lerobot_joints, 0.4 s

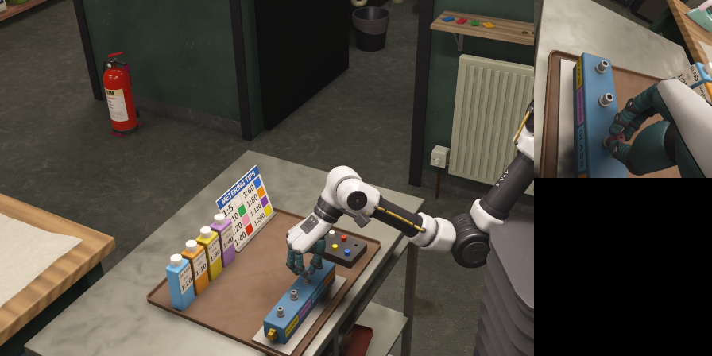R joints 23 -3 103 13 -89 -21, 536 -168 101, 3 2 -100, 90 43 4, 3, tips 15 36 124, 23 54 125, 6 56 125, -10 43 56, -22 41 51. Torso joints 418. Base. Camera 614 1069 1198, 0 -83 -56, -100 4 -6
{"j1.pos": 22.9, "j2.pos": -2.7, "j3.pos": 102.6, "j4.pos": 13.1, "j5.pos": -88.9, "j6.pos": -21.2, "grip.pos": 4, "thumb_x.pos": 14.7, "thumb_y.pos": 36.3, "thumb_z.pos": 123.6, "index_x.pos": 23.4, "index_y.pos": 53.8, "index_z.pos": 124.7, "middle_x.pos": 5.6, "middle_y.pos": 55.6, "middle_z.pos": 124.5, "ring_x.pos": -10.1, "ring_y.pos": 43.4, "ring_z.pos": 56.1, "little_x.pos": -22.0, "little_y.pos": 41.4, "little_z.pos": 50.9, "t1.pos": 418.3, "forward.pos": 0.0, "left.pos": 0.0, "turn_left.pos": 0.0}

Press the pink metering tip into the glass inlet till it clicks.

{"j1.pos": 22.9, "j2.pos": -2.7, "j3.pos": 102.5, "j4.pos": 13.1, "j5.pos": -88.8, "j6.pos": -21.2, "grip.pos": 13, "thumb_x.pos": 14.6, "thumb_y.pos": 30.8, "thumb_z.pos": 124.0, "index_x.pos": 23.3, "index_y.pos": 59.6, "index_z.pos": 124.9, "middle_x.pos": 5.7, "middle_y.pos": 61.2, "middle_z.pos": 124.8, "ring_x.pos": -10.3, "ring_y.pos": 43.6, "ring_z.pos": 56.0, "little_x.pos": -21.6, "little_y.pos": 41.4, "little_z.pos": 50.8, "t1.pos": 418.4, "forward.pos": 0.0, "left.pos": -0.1, "turn_left.pos": 0.0}
